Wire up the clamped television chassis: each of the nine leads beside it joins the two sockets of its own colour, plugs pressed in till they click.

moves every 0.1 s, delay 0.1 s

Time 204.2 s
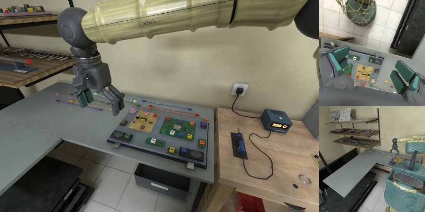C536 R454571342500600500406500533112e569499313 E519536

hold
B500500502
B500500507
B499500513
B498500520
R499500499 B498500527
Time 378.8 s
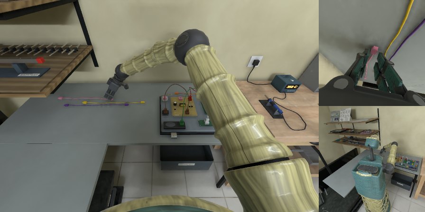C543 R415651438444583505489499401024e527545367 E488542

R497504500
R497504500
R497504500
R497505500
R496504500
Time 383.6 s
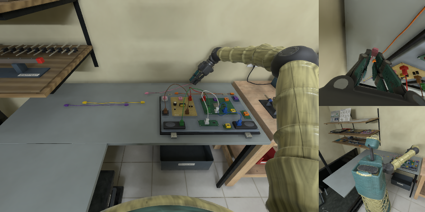C543 R566642467444582492513499401015e612554358 E488542

R513525503
R505521500
R501512499
R500504500500500499525
hold
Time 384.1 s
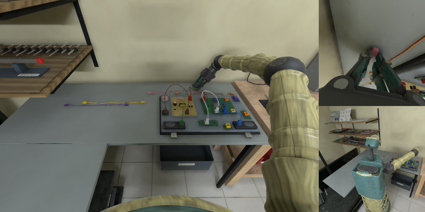C543 R572654468444582492513499401015e611564360 E488542

hold
hold
hold
hold
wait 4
R498499499
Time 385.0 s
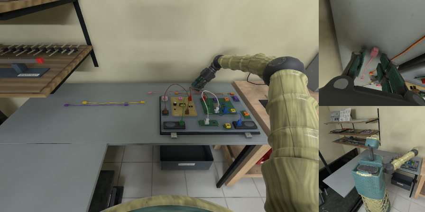C543 R572654468445583492514499401040e610564360 E488542

hold
hold
hold
R500497500502500493500
R500495500503500485500
R498493499503500481500
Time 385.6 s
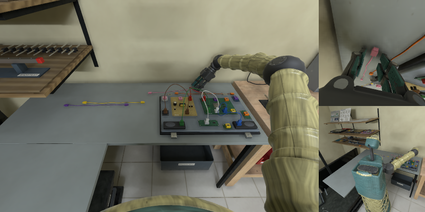C543 R571653468448585492514499401040e610562360 E488542

R497494499503500480500
R497495500502500480500
R498496500502500480500
R497496500503500480500e474475503
R497495499503500481500e471476503
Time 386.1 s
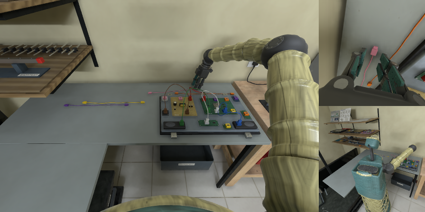C543 R571651468481598497513499401040e599545361 E488542

R497496499502500481500e466479504
R496496499502500481500
R495497499503500481500
R495497499503500481500
R495498499502501481500
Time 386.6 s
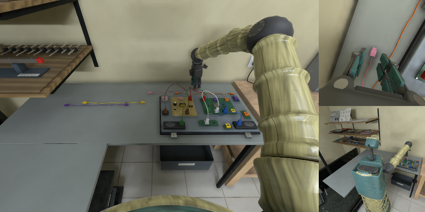C543 R570649468516599502513500401040e582534363 E488542

R495498499502501480500
R495499499502500481500
R495499499502500481500
R496499499502500481500
R495500499502500481500
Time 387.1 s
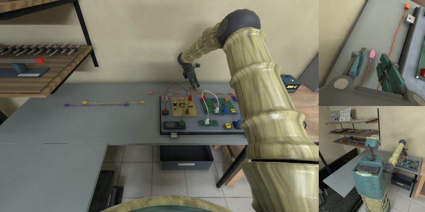C543 R568648468550587506512500401040e557531366 E488542

R495501499502500482500
R495501499503500482500
R496501498503500482500e462519503
R496502498502500482500e465523503
R497502499502501482500e468526502
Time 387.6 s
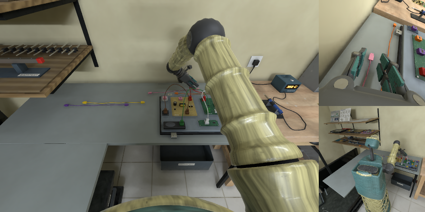C543 R566648467576564510513500401040e535538367 E488542

R498502500502501482500
R503500500502500487500
R508499501501500493500
R508499501
R503500500500500499500
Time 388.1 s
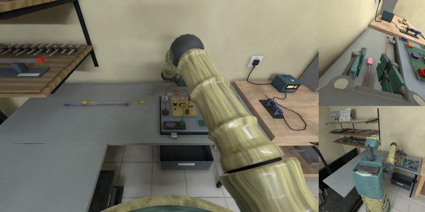C543 R567648468590543511512500401040e524549367 E488542

hold
hold
hold
hold
hold
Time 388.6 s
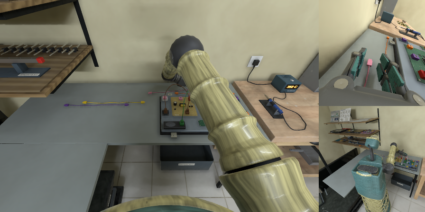C543 R568648468590542511512500401040e523549367 E488542

hold
hold
R502501500
R504502500
R505503500500500499490
R504504500
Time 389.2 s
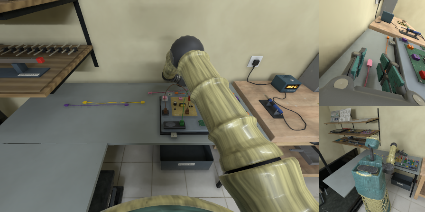C543 R569649468590542511512500401040e524549367 E488542

R503504500500500500487
R503504500
R504504500
R503504501
R503504501
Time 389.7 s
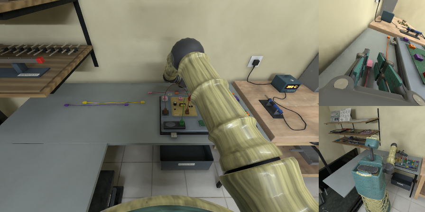C543 R571651468590541510512500401024e525551368 E488542

R503504500
R503504500
R500499500
hold
hold
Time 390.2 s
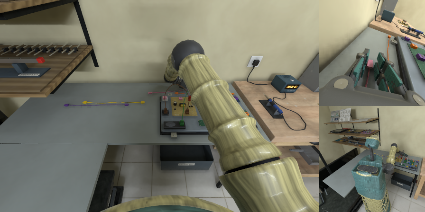C543 R572652468590541510512500401024e525553369 E488542

hold
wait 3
R500500499500500500476
hold
hold
hold
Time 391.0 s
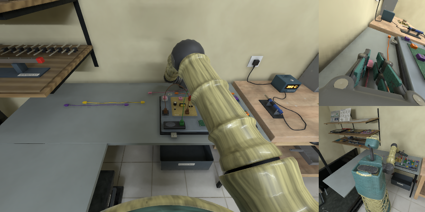C543 R572652468590542511512500401015e525553368 E488542

hold
hold
R501485500
R500469499500498502500
R487461494499493509500e493447484
R474461489497487515500e493431475
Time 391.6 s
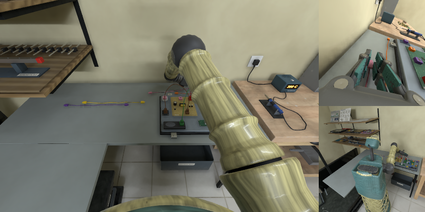C543 R572646468590542512513500401015e525546366 E488542

R465466487495483518500e506429473
R463474486494482520500e523435475
R464480488492481520500e537444478
R466481490490480520500e549456482
R466483491488480519500e558468487
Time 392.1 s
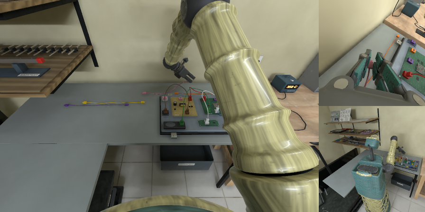C543 R555630462565570531543500410015e531511354 E488542

R467485492487481518500e564480492
R467486494486481518500
R467488494485481517500
R467489494484480515500
R466491494483480514500
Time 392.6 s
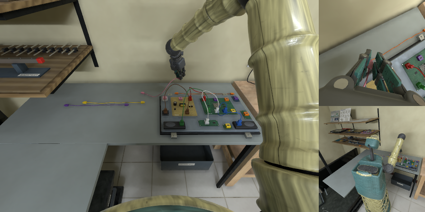C543 R536622457526593527573500431015e561502350 E488542

R464493494482481513500
R463494493481481512500
R460495491480480510500
R460497487479480508500
R467504479479480506500
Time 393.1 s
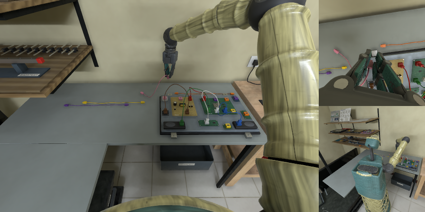C543 R516617453499600499593500463015e573517357 E488542

R479512471479481505500e495537518
R500525471479482504500e504540516
R515537476481484503500e505539514
R514540486488491501500
R506537493495497500500
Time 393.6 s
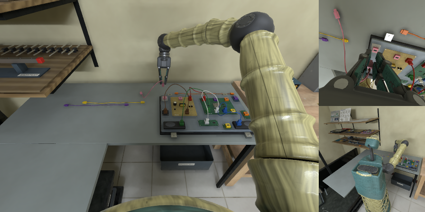C543 R509626440497592462600501497015e570535366 E488542

R501528497498499500500
R501521499
R501512501
R500504500
hold
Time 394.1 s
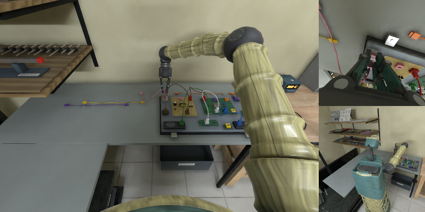C543 R511640439499590457600501500015e570543368 E488542

hold
hold
hold
hold
hold
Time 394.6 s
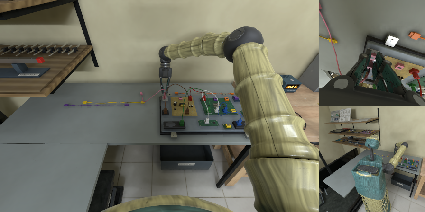C543 R510640439499590457600501500015e570543368 E488542

hold
hold
R500501500500500499500
R500503499
R500504499
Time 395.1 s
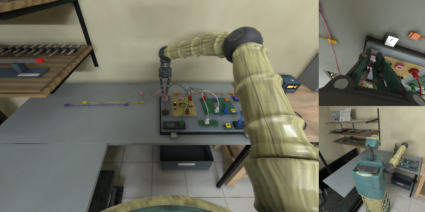C543 R511641439499590457600501500015e569543368 E488542

R500505499
R500505500
R500505500
R499505500
R499506499
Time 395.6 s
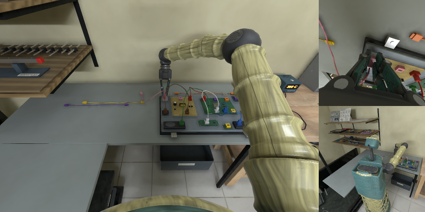C543 R511643439499590457600501500015e569545369 E488542

R499507499
R500509499
R500511499
R499513499
R499514499
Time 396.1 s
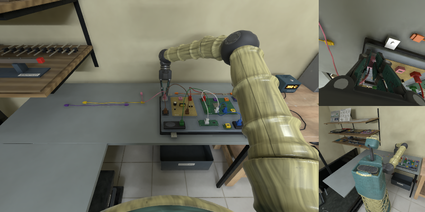C543 R511645439499590456600501500015e568546370 E488542

R499514499
R500501501500500500500
hold
hold
hold
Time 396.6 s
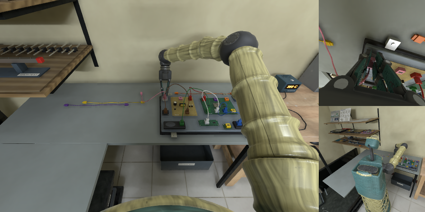C543 R511645438500589455600501500015e568547369 E488542

hold
hold
R500500500500500500500
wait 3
R500500500500500500510
R500500500500500500508
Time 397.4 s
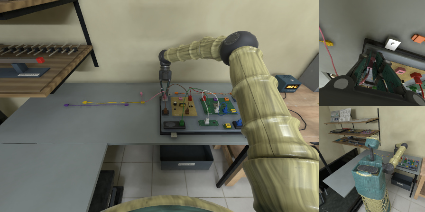C543 R511645439499589455600501500016e568547370 E488542

hold
hold
R499497501502500500500
R499486506507500500500
R500474512513500500500
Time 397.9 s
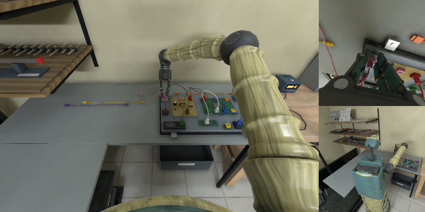C543 R511644439499591458600501500023e568546369 E488542

R500467515521500500500
R499466515526500500500
R498464518528501500500
R492462521527499500500
R473464519517491500500
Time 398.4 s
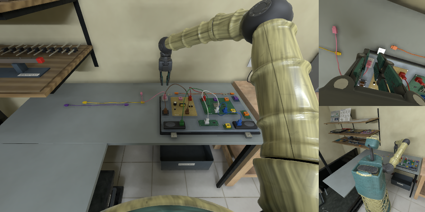C543 R510627449499600499600501500023e575524361 E488542

R455467515507482500517e477497502
R446469510501476500500e473506507
R447470504501472500500e473506507
R451482500506473502500
R458501499512476506500
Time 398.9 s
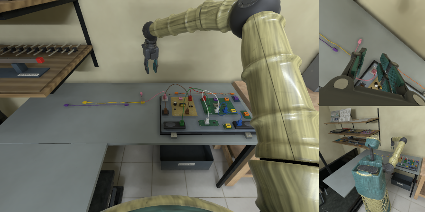C543 R485609455495599511592500539040e564520360 E488542

R471518499517480510500
R485529498520483514500
R493533496521486517500
R496533494520489518500
R496529495517493516500
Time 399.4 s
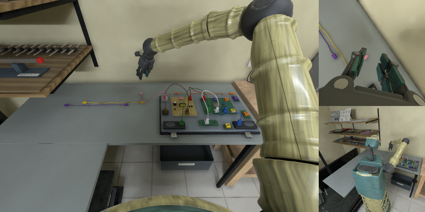C543 R473621454467587538574499567040e572522360 E488542

R498523496513497513500e501494497
R500516497509499510500e499496498
R500512496506499507500e504504501
R500511496504499505500
R499511497504500505500e528531508
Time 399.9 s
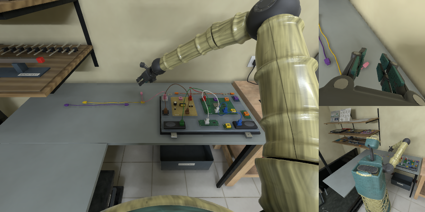C543 R473631452450570551571499570040e577521359 E488542

R499513498505500506500e545553510
R501513500507500507500e549568510
R503515501508500508500
R502516500508500508500
R501518499508500508500
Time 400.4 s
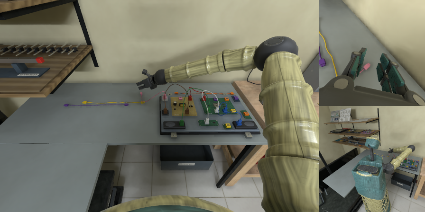C543 R472639451443558558571500570040e596549363 E488542

R501518499508500508500
R502520499507500507500
R503519499506500506500
hold
R500503499
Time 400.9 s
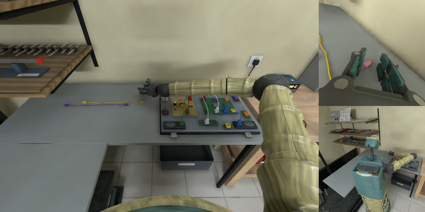C543 R474648451437543564571500570040e609582361 E488542

R499500499
hold
hold
hold
hold
